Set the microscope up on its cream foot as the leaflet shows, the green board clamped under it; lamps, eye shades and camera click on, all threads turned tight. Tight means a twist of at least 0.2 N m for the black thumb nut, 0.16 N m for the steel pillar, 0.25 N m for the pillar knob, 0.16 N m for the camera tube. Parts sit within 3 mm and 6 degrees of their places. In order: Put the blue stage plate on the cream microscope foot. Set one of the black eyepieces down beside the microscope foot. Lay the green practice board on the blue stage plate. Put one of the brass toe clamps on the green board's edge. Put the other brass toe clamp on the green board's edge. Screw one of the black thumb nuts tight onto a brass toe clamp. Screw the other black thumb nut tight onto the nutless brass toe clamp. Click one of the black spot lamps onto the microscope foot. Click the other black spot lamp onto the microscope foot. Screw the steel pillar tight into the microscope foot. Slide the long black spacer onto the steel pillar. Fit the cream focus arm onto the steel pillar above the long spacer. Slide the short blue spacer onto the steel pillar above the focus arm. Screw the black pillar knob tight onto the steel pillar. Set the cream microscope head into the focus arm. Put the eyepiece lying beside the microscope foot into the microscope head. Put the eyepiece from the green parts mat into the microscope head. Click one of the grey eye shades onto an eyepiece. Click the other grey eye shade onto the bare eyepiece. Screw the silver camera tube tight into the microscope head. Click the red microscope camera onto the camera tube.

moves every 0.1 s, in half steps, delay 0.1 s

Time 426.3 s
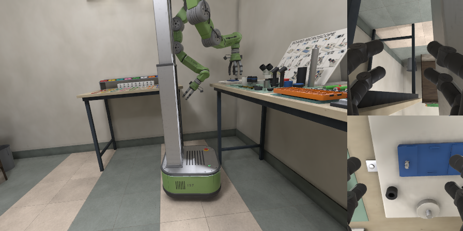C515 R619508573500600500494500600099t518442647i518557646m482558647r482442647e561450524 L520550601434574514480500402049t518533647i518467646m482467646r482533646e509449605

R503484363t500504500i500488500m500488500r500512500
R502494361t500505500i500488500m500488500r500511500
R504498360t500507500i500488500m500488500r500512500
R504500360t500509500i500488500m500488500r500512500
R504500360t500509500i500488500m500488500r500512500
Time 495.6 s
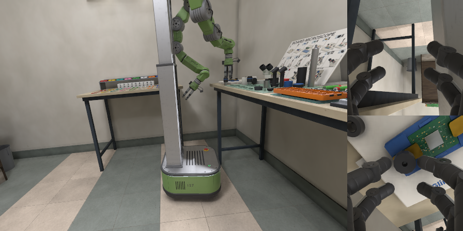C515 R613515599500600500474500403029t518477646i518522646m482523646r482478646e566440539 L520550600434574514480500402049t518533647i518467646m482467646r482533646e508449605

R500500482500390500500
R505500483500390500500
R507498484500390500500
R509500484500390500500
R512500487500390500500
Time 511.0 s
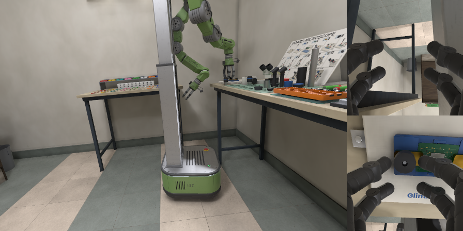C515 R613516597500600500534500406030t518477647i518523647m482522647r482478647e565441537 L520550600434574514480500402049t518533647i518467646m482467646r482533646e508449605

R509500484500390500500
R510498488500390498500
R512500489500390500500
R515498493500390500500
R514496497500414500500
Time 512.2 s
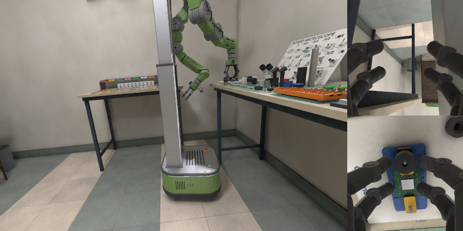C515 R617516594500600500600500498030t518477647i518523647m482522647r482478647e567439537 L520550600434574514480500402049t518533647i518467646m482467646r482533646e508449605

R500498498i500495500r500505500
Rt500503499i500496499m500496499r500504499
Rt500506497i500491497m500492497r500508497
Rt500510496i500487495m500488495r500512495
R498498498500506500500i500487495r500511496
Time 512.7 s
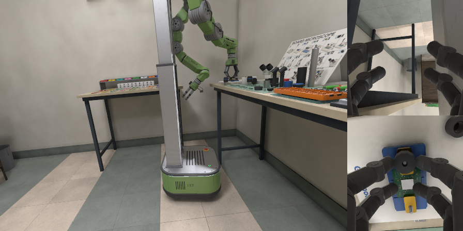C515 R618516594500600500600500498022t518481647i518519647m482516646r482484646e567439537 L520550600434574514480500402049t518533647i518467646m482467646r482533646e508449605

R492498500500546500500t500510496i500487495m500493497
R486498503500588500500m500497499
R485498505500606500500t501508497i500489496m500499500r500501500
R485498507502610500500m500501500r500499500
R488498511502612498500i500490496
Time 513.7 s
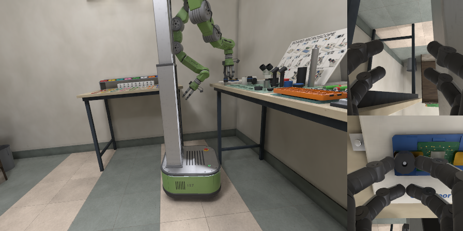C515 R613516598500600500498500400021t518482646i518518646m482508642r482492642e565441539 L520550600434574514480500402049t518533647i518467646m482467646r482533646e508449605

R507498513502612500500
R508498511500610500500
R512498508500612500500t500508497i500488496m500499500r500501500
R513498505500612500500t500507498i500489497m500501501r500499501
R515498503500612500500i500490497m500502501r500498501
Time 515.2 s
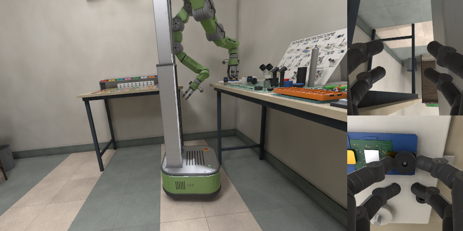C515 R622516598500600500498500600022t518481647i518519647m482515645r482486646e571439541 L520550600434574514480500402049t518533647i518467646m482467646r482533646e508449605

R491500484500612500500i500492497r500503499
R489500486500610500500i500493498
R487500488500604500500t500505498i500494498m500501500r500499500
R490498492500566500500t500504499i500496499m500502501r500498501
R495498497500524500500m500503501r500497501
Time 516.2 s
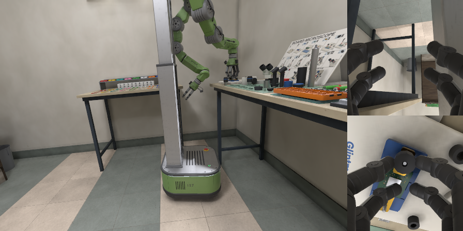C515 R620516594500600501588500547022t518481647i518519647m482513645r482488645e568444537 L520550600434574514480500402049t518533647i518467646m482467646r482533646e508449605

R505498505500440500500t500499500i500502500m500502501r500498501
R508500509500408500500t500498500i500502500m500503501r500497501
R508498511500394500500t500497500i500502500m500504501r500496501
R507498513500392498500t500496500i500503500m500504500r500496500
R503498514500390498500t500498500i500501500m500505500r500495500
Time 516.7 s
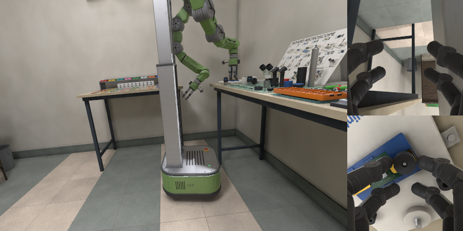C515 R622516596500600500536500593028t518478647i518522647m482516646r482485645e570441539 L520550600434574514480500402049t518533647i518467646m482467646r482533646e508449605

R499498515500390500500m500505501r500495501
R495498513500392500500t500501500m500504501r500496501
R493498514500392500500m500503501r500497501
R490500512500390500500
R488498511500390500500r500498500
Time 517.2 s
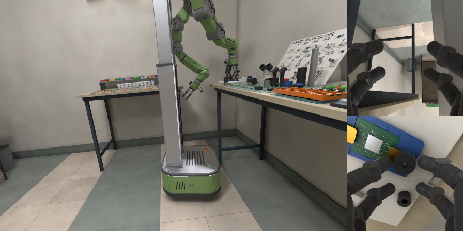C515 R621516601500600500432500573029t518477647i518523647m482522647r482479646e572437544 L520550600434574514480500402049t518533647i518467646m482467646r482533646e508449605

R485498507500390500500
R482498504500392500500r500499500
R482498502502392500500
R483498497502392500500
R482500493500390498500
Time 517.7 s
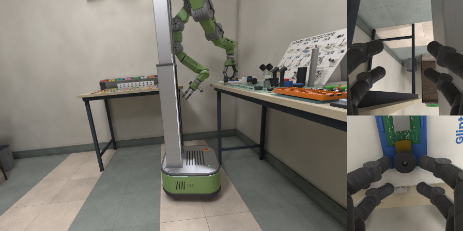C515 R617516603500600501400500490029t518477647i518523647m482522647r482478646e570437544 L520550600434574514480500402049t518533647i518467646m482467646r482533646e508449605

R484500491500392498500
R485500489500390500500
R487498486500390500500
R491498484500390500500
R493500483500392500500
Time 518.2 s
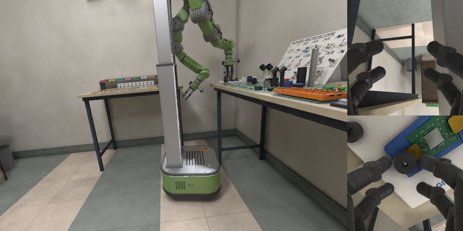C515 R614516600500600501456501410029t518477647i518523647m482522647r482478646e566440540 L520550600434574514480500402049t518533647i518467646m482467646r482533646e508449605

R498500482500392500500
R500500482500390500500
R504500481500390500500
R507500482500392498500
R509498486500390498500e503502495 Le500498500
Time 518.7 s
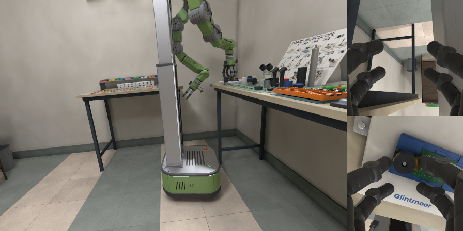C515 R614516595500600501561500421029t518477647i518523647m482522647r482478646e565441537 L520550600434574514480500402049t518533647i518467646m482467646r482533646e508449605

R512498489500390500500e506498499
R515498493500390500500e511492502
R515500493500398500500e511488504
R509498496500436500500e507492503
R502498498e502498502
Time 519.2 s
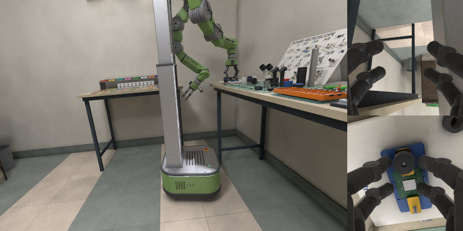C515 R618516594500600501600500494029t518477647i518523647m482522647r482478646e567440536 L520550600434574514480500402049t518533647i518467646m482467646r482533646e509449605

Re498500500
R498498498500500500500
hold
R498500498
hold
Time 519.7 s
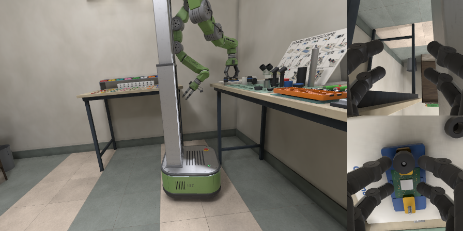C515 R618516594500600500600500499029t518477647i518523647m482522647r482478646e567439537 L520550600434574514480500402049t518533647i518467646m482467646r482533646e509449605

hold
Rt500506500i500494500m500495500r500504500
hold
Rt500506500i500494500m500495500r500504500
Rt500501499i500499499m500495500r500504500
Ri500499499m500495500r500504500
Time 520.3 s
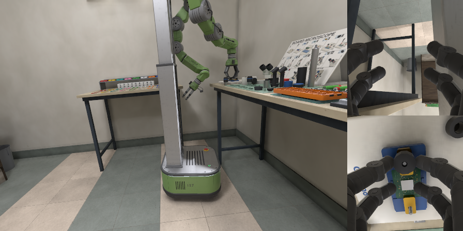C515 R618516594500600500600500499022t518481648i518519647m482518647r482481646e567439537 L520550600434574514480500402049t518533647i518467646m482467646r482533646e509449605

Rm500495500r500504500
Rm500495500r500504501
Rm500495500r500504500
Rm500495500r500505500
Rm500494500r500506500
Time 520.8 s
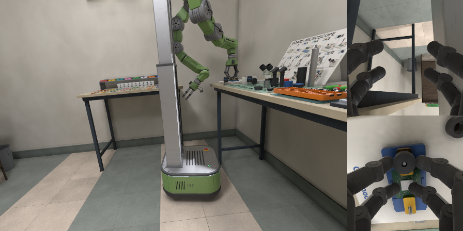C515 R618516594500600500600500498023t518480647i518519647m482511647r482486647e567439537 L520550600434574514480500402049t518533647i518467646m482467646r482533646e509449605

Rm500495500r500505500
Rr500505500
Rt500506498i500492497m500493496r500507496
Rt500518493i500475489m500477486r500523487
Rt500528486i500462479m500464474r500536475
Rt500531483i500458474m500461470r500539471
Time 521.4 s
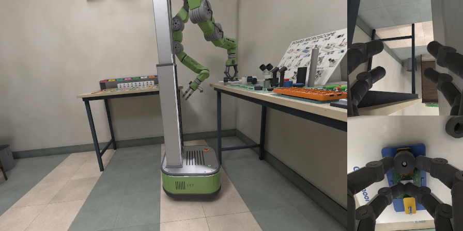C515 R618516594500600500600500498020t518482646i518517646m482504646r482494646e567439537 L520550600434574514480500402049t518533647i518467646m482467646r482533646e509449605

R496496499500524498500
R488496500500570498500
R484498503502602500500
R485498507502612500500
R486496509500614500500
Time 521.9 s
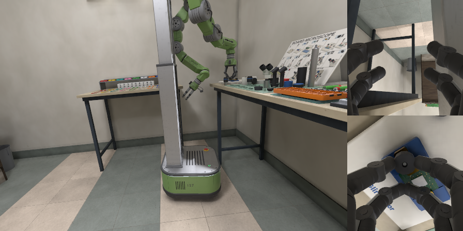C515 R615517594500600500585500447018t518483646i518517646m482503645r482494645e566441536 L520550600434574514480500402049t518533647i518467646m482467646r482533646e509449605

R488496513500614500500
R493498514502614500500
R495496515502614500500
R499496515500612500500
R503498514500614500500
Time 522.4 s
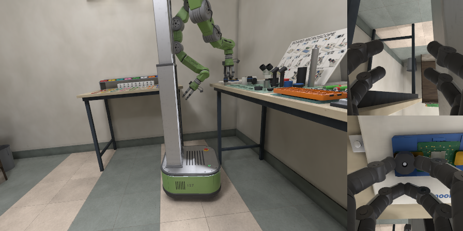C515 R613516599500600500486500401018t518483646i518517646m482503645r482494645e566441539 L520550600434574514480500402049t518533647i518467646m482467646r482533646e509449605

R505498513500614500500
R509496513502614498500
R510496510502614498500
R514496507500614500500
R515498503500612500500
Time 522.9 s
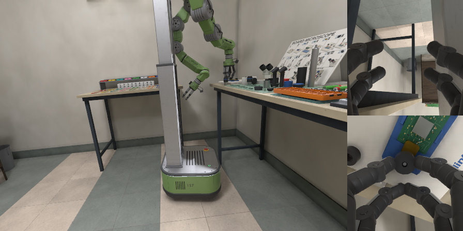C515 R616517602500600500411500454018t518483646i518517646m482503645r482494645e568439542 L520550600434574514480500402049t518533647i518467646m482467646r482533646e509449605

R515498501500614500500
R516496497500614500500
R515496493500614500500
R512498489500614498500
R512498487500614498500
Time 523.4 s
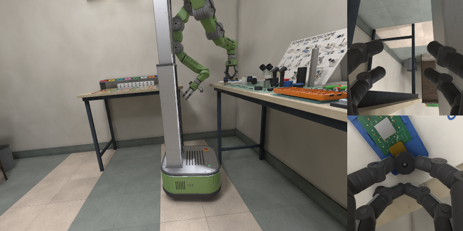C515 R620517602500600500416500554018t518483646i518517646m482503645r482494645e571436544 L520550600434574514480500402049t518533647i518467646m482467646r482533646e509449605

R508496488500590500500
R503496493500544500500
R500498498500512500500
hold
hold
Rt501516493i499477490m500479487r500522488
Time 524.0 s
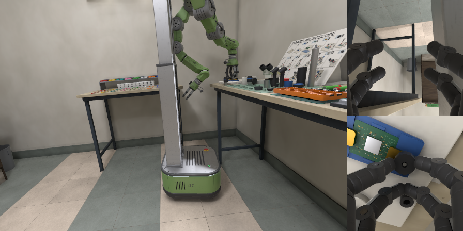C515 R621517600500600500452500588018t517483646i518517646m482503645r482494645e572436543 L520550600434574514480500402049t518533647i518467646m482467646r482533646e509449605

Rt500499500i500499500m500499500r500501500
Ri500501500m500501500r500499500
Rt500499500i500501500m500501500r500499500
Rt500499499i500501499m500501499r500499499
Rt500498499i500502499m500502499r500498499
Rt501494500i500506500m500510500r500490500
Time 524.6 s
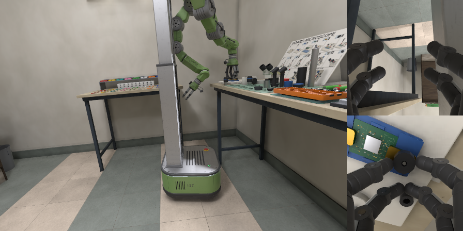C515 R622516600500600500453500588025t517479646i518520646m482507645r482491646e572436543 L520550600434574514480500402049t518533647i518467646m482467646r482533646e509449605

Rm500515501r500487501
Rt501497501i500503501m500514501
Rt501501501i500499501
R499484494502502500500t501503500i500498500r500497500
R497458486502506500500
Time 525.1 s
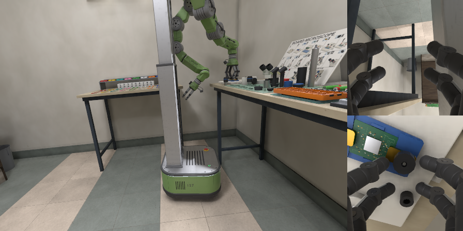C515 R621516600500600500453500588033t518475647i518524647m482521646r482479647e572436543 L520550600434574514480500402049t518533647i518467646m482467646r482533646e509449605

R494442458500522500500
R492440418498542500500t500501500
R488450388498556500500
R487462376500564500500
R486476370498566502500
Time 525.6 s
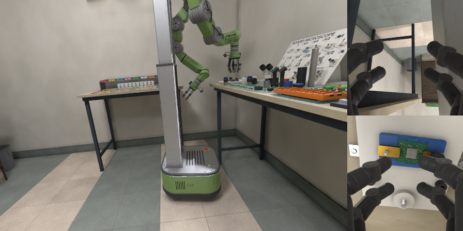C515 R620502578501600501491499600029t518478646i518523646m482522646r482478646e563448526 L520550600434574514480500402049t518533647i518467646m482467646r482533646e509449605

R488490368498564502500
R488498368498564502500
R488502368498564502500
R487502366496564501500
R487502366496564501500
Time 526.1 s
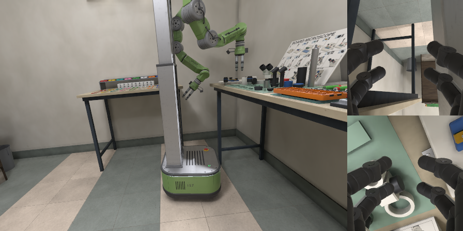C515 R617500547501600502542498591029t518478646i518523646m482522646r482478646e552454510 L520550600434574514480500402049t518533647i518467646m482467646r482533646e509449605

R487502366498564502500
R488500368498562502500
R488500368498564500500
R488502368498564500500
R488502368496564501500
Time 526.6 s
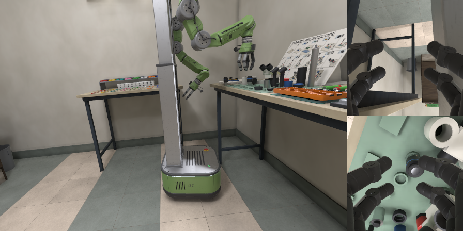C515 R613500508501600502588498547029t518478646i518523646m482522646r482478646e539457499 L520550600434574514480500402049t518533647i518467646m482467646r482533646e509449605

R488500368496564501500
R485502366498564502500
R487502366498564502500
R488502368496562501500
R488500368496562501500
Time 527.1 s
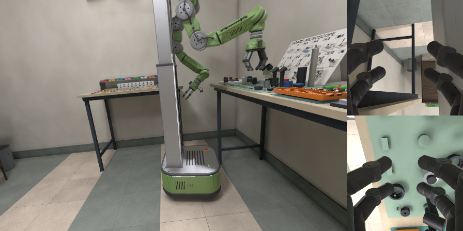C515 R610500477500600502600500496029t518478646i518523646m482522646r482478646e538458497 L520550600435574514480500402049t518533647i518467646m482467646r482533646e509449605

R488500368498564500500
R489502367498566500500
R490520378498568502500
R489550394496574503500
R492570428496568501500
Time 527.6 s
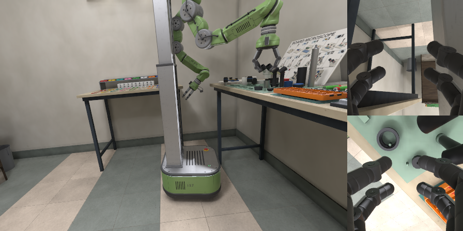C515 R607506441500600502575501434029t518478646i518523646m482522646r482478646e547458486 L520550600435574514480500402049t518533647i518467646m482467646r482533646e509449605

R495570466498552498500
R498550492498530498500
R498522500498512498500
hold
hold
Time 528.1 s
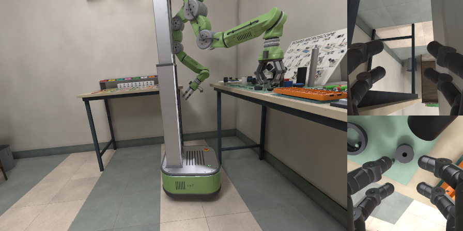C515 R606517436500600501556501417029t518478646i518523646m482522646r482478646e547459485 L520550600435574514480500402049t518533647i518467646m482467646r482533646e509449605

hold
R502516502
R502530502
R500532502
R500526502
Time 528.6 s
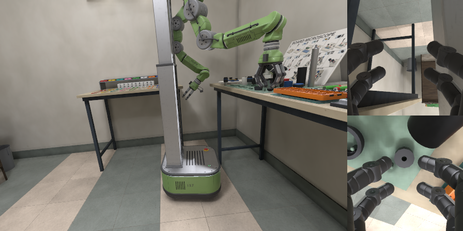C515 R606521436500600501556500417029t518478646i518523646m482522646r482478646e547459485 L520550600435574514480500402049t518533647i518467646m482467646r482533646e509449605

R498514502
R498504502
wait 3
Rt500502500i500498500m500498500r500502500
Rt500504500i500496500m500496500r500505500
Rt500504500i500496500m500496500
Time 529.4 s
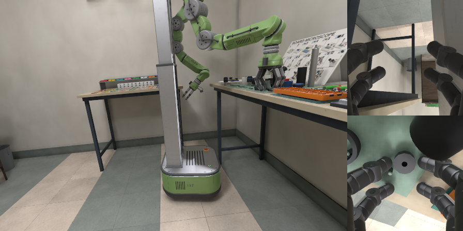C515 R606523436501600501556500417026t518479646i518521646m482521646r482479646e547459486 L520550600435574514480500402049t518533647i518467646m482467646r482533646e509449605

Rt500504500i500496500m500496500r500504500
Rt500502499i500497499m500497499r500502499
Rt500505498i500492497m500493497r500507497
R500496500t500507497i500489496m500492497r500508497
R500482500t500508497i500489496m500492497r500508497
R498468500i500489497
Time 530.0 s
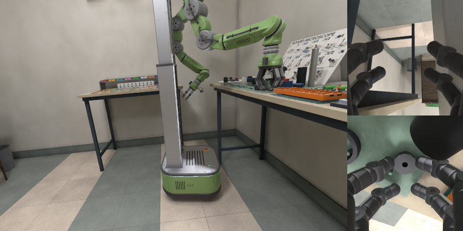C515 R607523436501600500556500417021t518482646i518519646m482512644r482488644e547459486 L520550600435574514480500402049t518533647i518467646m482467646r482533646e509449605

R498476502r500503499
Rt500504499i500494499m500503502r500497502
hold
hold
R500480500500478500500
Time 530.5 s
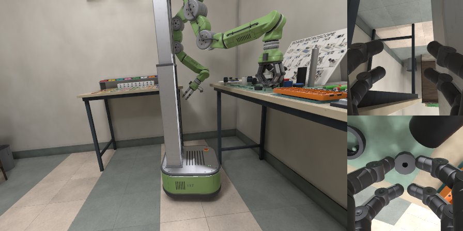C515 R606519436501600500556500417022t518481646i518519647m482511644r482489644e547459486 L520550600435574514480500402049t518533647i518467646m482467646r482533646e509449605

R498460500500454500500i500493498
R498440500500428500500t500505499r500501500
R498428502500410500500t500506498i500491497m500498499r500502499
R500428510500400500500t500507497i500489496m500496498r500504498
R500436522500396502500t500508497i500488496m500495498r500505498
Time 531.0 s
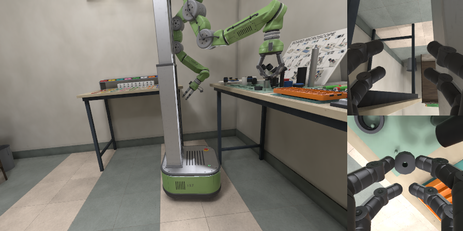C515 R606507436501600500589499454022t518482646i518519647m482512645r482489645e548458485 L520550600434574514480500402049t518533647i518467646m482467646r482533646e509449605

R503450536500394502500t500509497i500486495m500495498r500505498
R504464550500394502500t500510497i500485495m500495498r500505498
R505480566500394502500
R505492576500394502500m500497499
R506498582500394500500r500502499
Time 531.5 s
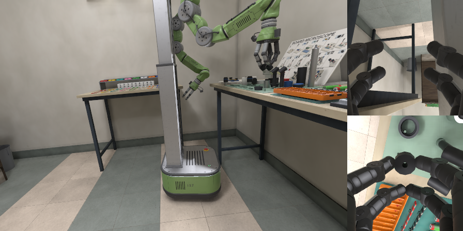C515 R607495447500600500588500548020t518482646i518518646m482507643r482494643e546454489 L520550600434574514480500402049t518533647i518467646m482467646r482533646e509449605

R507498584502394500500
R505498585502396502500t500509496i500487495m500499499r500501499
R505500585502396502500t500509497i500488496m500499500
R505502585502396500500t500508497r500501500
R507500584502394500500t500509497i500486495m500498499r500502499
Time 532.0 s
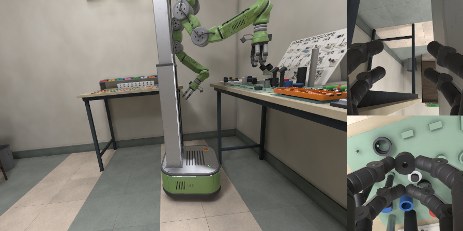C515 R609495470499600500509501600020t518482646i518518646m482507643r482493642e540452495 L520550600435574514480500402049t518533647i518467646m482467646r482533646e509449605

R507500584500394500500t500510497r500503499
R506500582500396500500
R507500584502396500500
R505500585502396502500t500509496i500487495r500501499
R505498583502394500500t500508497i500488496m500499500r500501500
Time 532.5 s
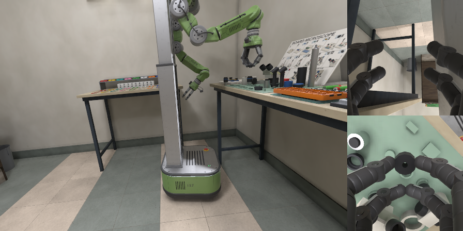C515 R611495492500600499422501563020t518482647i518518646m482507643r482494642e537450498 L520550600435574514480500402049t518533647i518467646m482467646r482533646e509449605

R506498582502394500500i500489496m500501500r500499500
R507500584502396500500i500488496m500499500r500501500
R507500584502396500500t500509497
R507498584502396500500i500487495m500498499r500502499
R507498584502396500500
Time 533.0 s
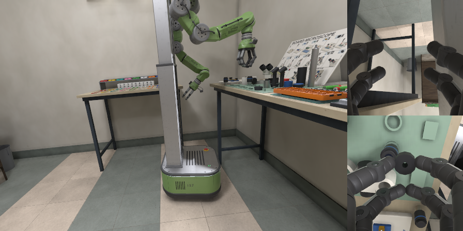C515 R613495515500600498405500470021t518482646i518518646m482507643r482493643e539448499 L520550600435574514480500402049t518533647i518467646m482467646r482533646e509449605

R506498582502394500500
R506498582502394500500i500488496m500499500
R506500582502396500500
R509502584502396500500
R508506582502396500500
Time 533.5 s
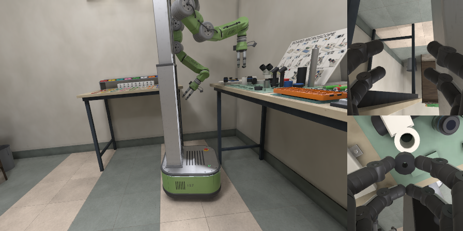C515 R615495538501600499472499404020t518482646i518518646m482507643r482493642e546444505 L520550600435574514480500402049t518533647i518467646m482467646r482533646e509449605

R508512580502394500500
R506518578502394500500
R506524578502396500500r500501500
R507528574504400499500t500508497i500489496
R508528568504404499500m500500499r500500501
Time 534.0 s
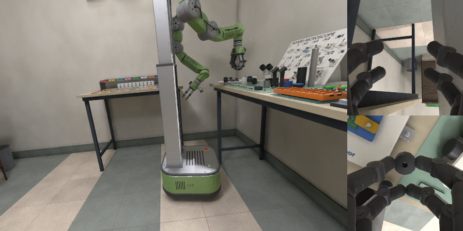C515 R616499560501600500565499424020t518482646i518518646m482507643r482493642e554441514 L520550600435574514480500402049t518533647i518467646m482467646r482533646e509449605

R507524554502422500500
R504516540502444500500
R502508520502470500500
Ri500488496m500499500r500501499
hold
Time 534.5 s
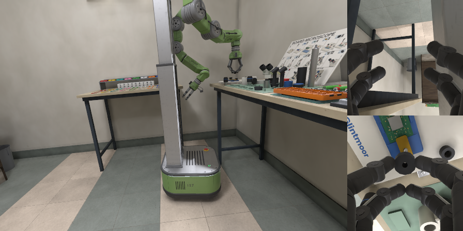C515 R618505574500600500597500477021t518482646i518518646m482508642r482493644e560439522 L520550600434574514480500402049t518533647i518467646m482467646r482533646e509449605

hold
R500500498502500500500
hold
R500510498t500509497m500498500r500502499
R500520498
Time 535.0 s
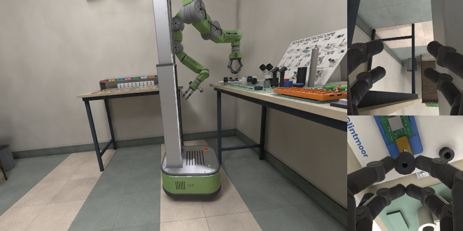C515 R618505573500600501597500477021t518482646i518518646m482507642r482493643e560439522 L520550600435574514480500402049t518533647i518467646m482467646r482533646e509449605

R502524498
R502522498
R500524498498500500500t500508497i500489497m500500499r500501500
R498522498
R500520498500500500500t500507497i500490497m500501500r500499500
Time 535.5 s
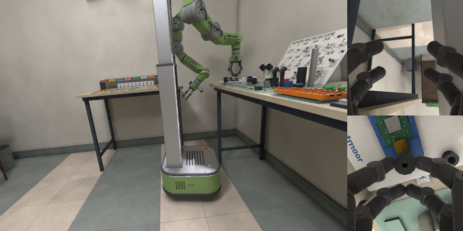C515 R618511573500600501597500477021t518482646i518519646m482507643r482493643e561441522 L520550600435574514480500402049t518533647i518467646m482467646r482533646e509449605

R500520498
R500512498t500508497i500488496r500500499
Rt500510497i500487495m500497499r500503499
Rt500511496
Rr500503499
